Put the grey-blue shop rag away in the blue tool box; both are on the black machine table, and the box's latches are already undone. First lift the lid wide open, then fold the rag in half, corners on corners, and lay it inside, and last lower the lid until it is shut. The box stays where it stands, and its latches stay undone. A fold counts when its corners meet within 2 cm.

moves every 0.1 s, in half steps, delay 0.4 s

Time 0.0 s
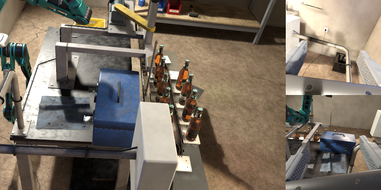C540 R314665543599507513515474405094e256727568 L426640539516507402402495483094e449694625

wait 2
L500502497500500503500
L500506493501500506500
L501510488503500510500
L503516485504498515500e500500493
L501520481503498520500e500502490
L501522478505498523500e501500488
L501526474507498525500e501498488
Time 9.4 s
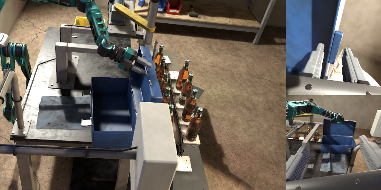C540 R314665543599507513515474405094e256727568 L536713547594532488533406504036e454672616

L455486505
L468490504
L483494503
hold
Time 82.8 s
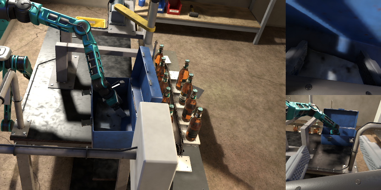C540 R314695543599507513515474405094e256757568 L514793563560579512521499402094e452707608

L496490502495496504500
L488474503493488507500
L480472508487470511500
L475482511482456512500
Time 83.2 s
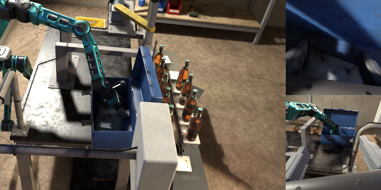C540 R314695543599507513515474405094e256757568 L516793563561578512521499402094e452707608

L470490515480448510500
L467490515479444512500
L470492515480444515500
L471496516480444515500
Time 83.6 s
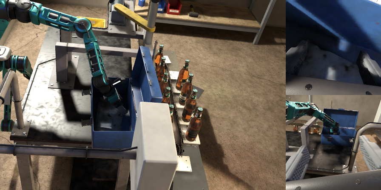C540 R314695543599507513515474405094e256757568 L512788564554583516537494407094e453705611

L476502517480444515500
L482508519480446515500
L484510518478446514500
L484510518478446514500
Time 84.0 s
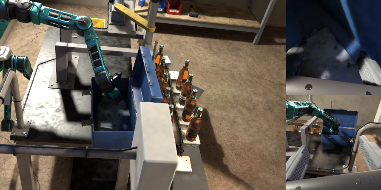C540 R314695543599507513515474405094e256757568 L505787567537590521572486432094e453703614

L486508517480450515500
L488508513483456513500
L491506509487466511500
L494504508491478506500
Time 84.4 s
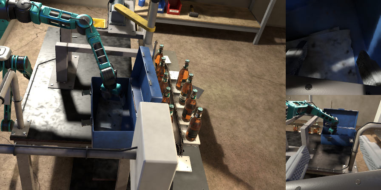C540 R314695543599507513515474405094e256757568 L502788571521596519593487466094e453703616

L497502505495488504500
hold
hold
hold
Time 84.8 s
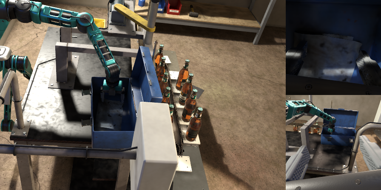C540 R314695543599507513515474405094e256757568 L499790574505599510600494502094e454702620

L494500498501500498500
L487502498
L490508497502498501500
L494514501
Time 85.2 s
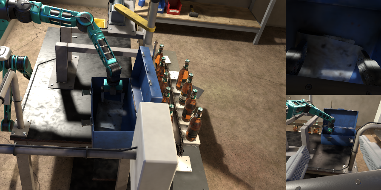C540 R314695543599507513515474405094e256757568 L499790575504600508600495506094e454702620

L494514501
L492508501
L489506502
L487504505
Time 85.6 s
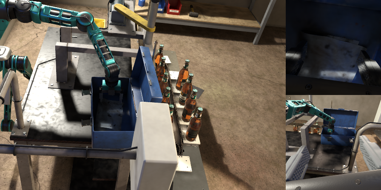C540 R314695543599507513515474405094e256757568 L497791574504599509600495507094e454702620

L487502505
L488500503
L488500503
L488502503
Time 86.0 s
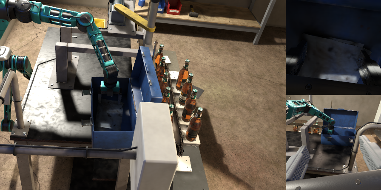C540 R314695543599507513515474405094e256757568 L494793575504599510600495507094e454702621

hold
hold
hold
hold
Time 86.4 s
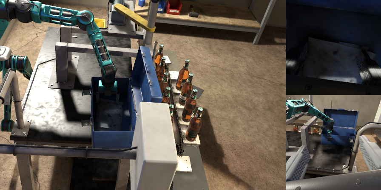C540 R314695543599507513515474405094e256757568 L491793575504599509600495507094e454701623

L500484500
L506470499
L522476496
L536494494
L530512492
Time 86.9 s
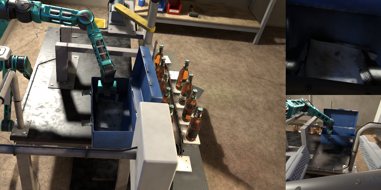C540 R314695543599507513515474405094e256757568 L491792576504599510600496507094e454700624

L517522497
L507524500
L502522501
L499514502
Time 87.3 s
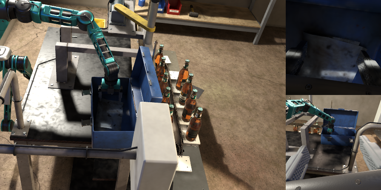C540 R314695543599507513515474405094e256757568 L497790574504599510600496507094e454702620

hold
L493502500
L487502501
L485502504
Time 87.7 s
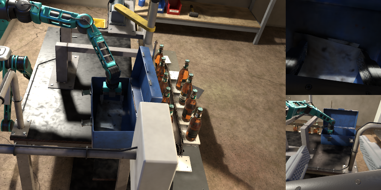C540 R314695543599507513515474405094e256757568 L498794575504599510600496507094e454703618

L482502504
L482502504
L482502504
L487502505
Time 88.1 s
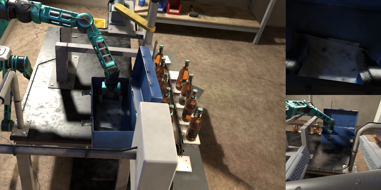C540 R314695543599507513515474405094e256757568 L495794575504600509600496507094e454702620

L490502503
hold
hold
hold
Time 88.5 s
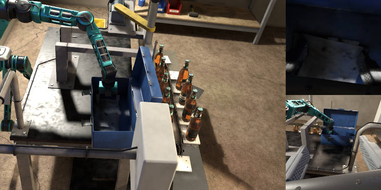C540 R314695543599507513515474405094e256757568 L492794576504600509600496507094e454701622

L502490501500500500493
L504478501
L519474491502500501500
L536480481502500504493
L547496479501500506493
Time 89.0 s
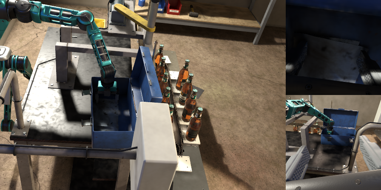C540 R314695543599507513515474405094e256757568 L491793576503600509600496507094e454701623

L550508485501498506493
L545512488499500504493
L537510490500500503493
L523506495500500500493
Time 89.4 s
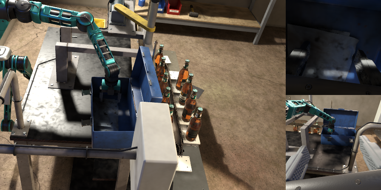C540 R314695543599507513515474405094e256757568 L497789573501599510600498507080e454702620

L508502499500500500493
L503500502500500500493
L502500501500500500493
L500500500500500497493
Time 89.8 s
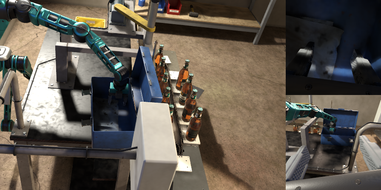C540 R314695543599507513515474405094e256757568 L506792571498599510600502507066e451710605

L500500500500500497493
L502498501500500500493
L500500500502500501493
L498500499500500500493
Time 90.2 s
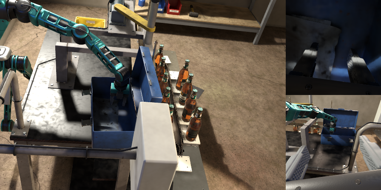C540 R314695543599507513515474405094e256757568 L506792571498599510600501507052e451710605

L500500500500500500493
L502500501500498500493
L498502499500500500493
L500500500500500500493
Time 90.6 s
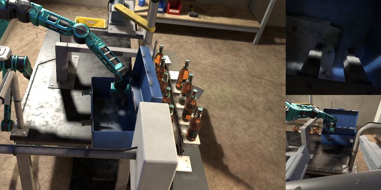C540 R314695543599507513515474405094e256757568 L506792571498599510600501506038e451710605

L502500501500500500495
L501508498
L503516500499500502500
L503518500
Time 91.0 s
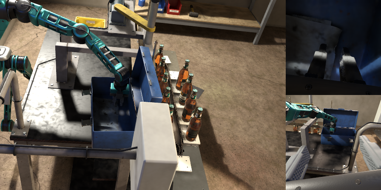C540 R314695543599507513515474405094e256757568 L506792571498599510600501507024e451710605

L500514500
L500508500
L500506500500500500493
hold
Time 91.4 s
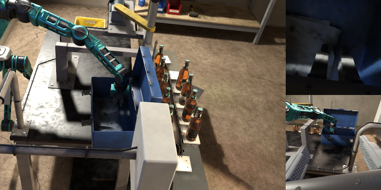C540 R314695543599507513515474405094e256757568 L506795571497599510600502507023e450713602

hold
L500506500501500498493
hold
L502506501501500498497
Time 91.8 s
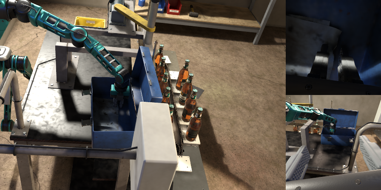C540 R314695543599507513515474405094e256757568 L506795571497600509600502507017e449714601

hold
L500506500502500501497
hold
hold
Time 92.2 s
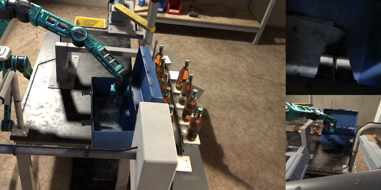C540 R314695543599507513515474405094e256757568 L506795571498600509600502507004e450714602

hold
hold
L500502500503502492500
L503500500503502485500
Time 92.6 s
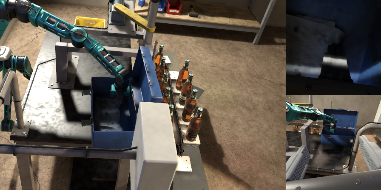C540 R314695543599507513515474405094e256757568 L507795571497599510600502507002e449714601

L507498500502500484500
L510498500503502485500
L513496499503502485500
L513488499503502485500
L503472500
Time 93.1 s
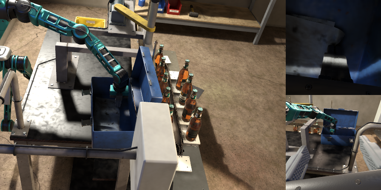C540 R314695543599507513515474405094e256757568 L507794571505599511600494507002e451710606

L490458500503500500500
L480458500503498507500
L473470500503496512500
L476498500503494512500
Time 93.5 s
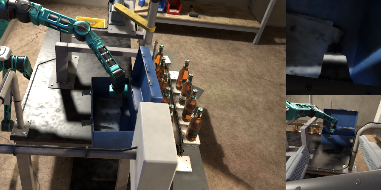C540 R314695543599507513515474405094e256757568 L509791571515598513599485505002e452707610

L483520500502496511500
L492520501
L497508500
L500500500500498500500
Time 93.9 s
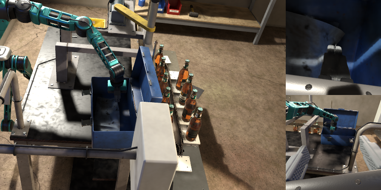C540 R314695543599507513515474405094e256757568 L505785571508598516599490507002e453704612

hold
hold
L498498499
L495486497500502500500
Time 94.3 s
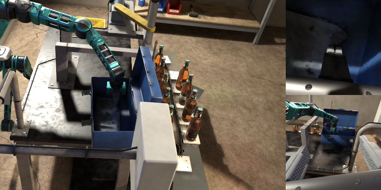C540 R314695543599507513515474405094e256757568 L503788571504599516599494508002e453706610

L492470494
L486464492502502501500
L480468490500502503500
L473480490499500504500
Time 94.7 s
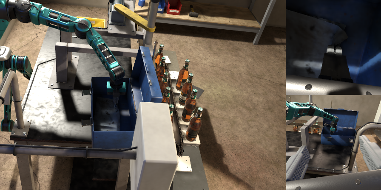C540 R314695543599507513515474405094e256757568 L503787570504599516600494508002e453705611

L470490491
L478508496500498503500
L486522502501498506500
L495526504502498504500
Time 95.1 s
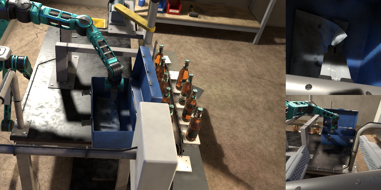C540 R314695543599507513515474405094e256757568 L498780568503599516600496507002e453703614

L502522504
hold
L502504501
hold
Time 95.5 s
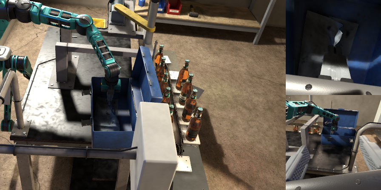C540 R314695543599507513515474405094e256757568 L495783568500599517600499509002e453703614

hold
L506486502501500498500
L512474504502500497500
L514474508
L513480512501498496500
L512486514
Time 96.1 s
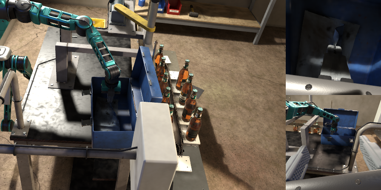C540 R314695543599507513515474405094e256757568 L495785569500598517600498509002e453704614

L508490513500498497500
hold
hold
hold
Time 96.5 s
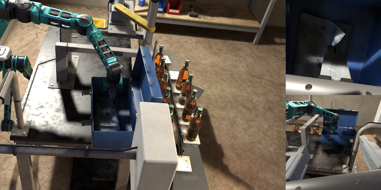C540 R314695543599507513515474405094e256757568 L498779571503598518599495510002e453702616

hold
hold
hold
L498498499
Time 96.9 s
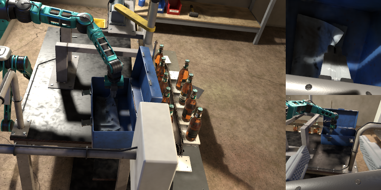C540 R314695543599507513515474405094e256757568 L499779572503598518599495510002e454702617

L491486491502498501500
L484474481500496503500
L478470476
L474472479500496503500
L472480480499496504500
L470492483499498504500
L474512491499498504500
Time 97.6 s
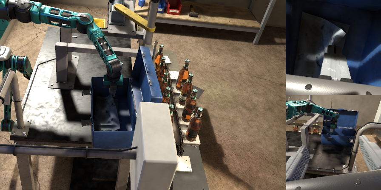C540 R314695543599507513515474405094e256757568 L497775569502598518599496512002e454701617

L483528500
L494536508
L504534515499500502500
L512528518
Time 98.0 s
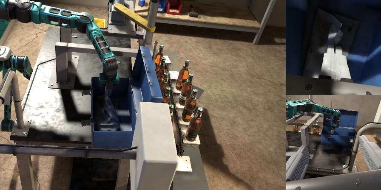C540 R314695543599507513515474405094e256757568 L490772565499598518599499514002e454701617

L516524516501500498500
L517520514
L513516512500500497500
L509510509
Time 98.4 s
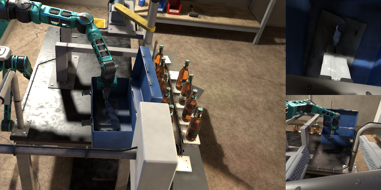C540 R314695543599507513515474405094e256757568 L490779567497598518599500514002e454702617

hold
hold
hold
L515506503500502497500
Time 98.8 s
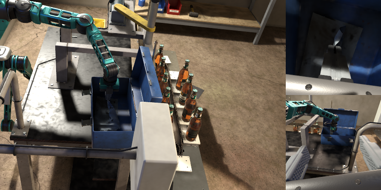C540 R314695543599507513515474405094e256757568 L493783570499598518599499514002e454703617

L530512507498504496500
L534518507498506496500
L533520506496506495500
L531522505496504495500
L530522507499502494500
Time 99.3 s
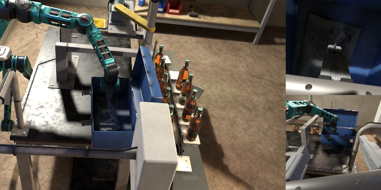C540 R314695543599507513515474405094e256757568 L495784571500598517599497513002e453703616

L524522505499502494500
L519520504497504493500
L518518503497504493500
L516514502499502494500
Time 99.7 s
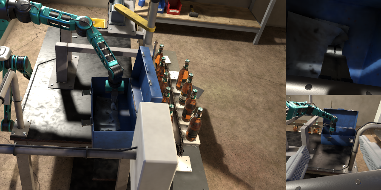C540 R314695543599507513515474405094e256757568 L502789573504599515599494509002e453706612

L509508501
L503502502500500500518
L500500500500500500500
hold
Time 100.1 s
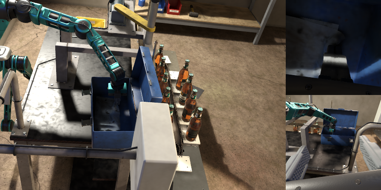C540 R314695543599507513515474405094e256757568 L507793573509599514599490507002e452708611

hold
L498496499500500500510
L494480501
L487464508499498502518
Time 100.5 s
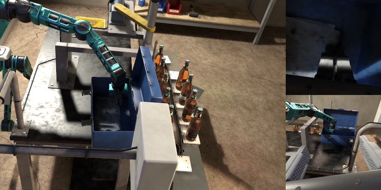C540 R314695543599507513515474405094e256757568 L507794574509599514599489507018e452708610

L470468521500494507500
L453484531503492512519
L452496532502492514500
L459500527501492513500
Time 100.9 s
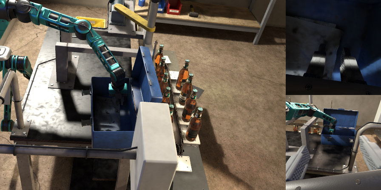C540 R314695543599507513515474405094e256757568 L506791574509599514599490507034e453705614

L477500515
hold
L500502500502500501500
hold
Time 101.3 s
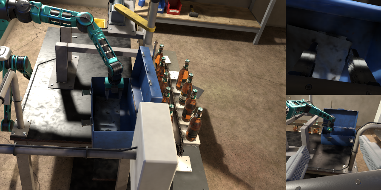C540 R314695543599507513515474405094e256757568 L497787580500599515599498513058e454700622

L500500500
L500500503
L499504512496498499500
L498510520490496500500
